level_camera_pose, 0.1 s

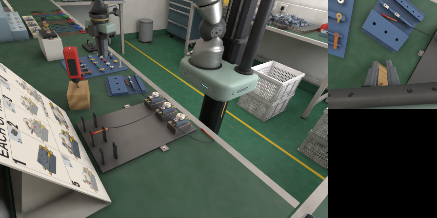R -219 329 789, 0 100 0, 86 0 -51, 15. Base. Camera 503, 5 60 80, 100 -8 0
R445582447500600500586500449015 B500500500

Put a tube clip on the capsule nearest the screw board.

R451588450500600500577500436015
